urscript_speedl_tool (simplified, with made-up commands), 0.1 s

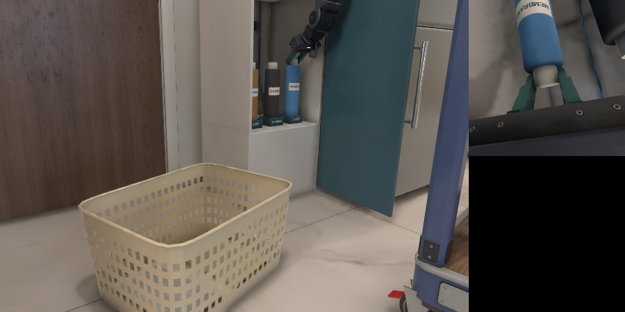R 242 13 1555, -34 66 67, -90 -1 -44, 35. Camera 567, 0 26 97, 100 -1 0

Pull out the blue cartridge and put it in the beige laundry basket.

speedl(in_tool([-0.069, -0.009, -0.089, 0.00, 0.00, 0.00]), a=5)
rq_move(208)
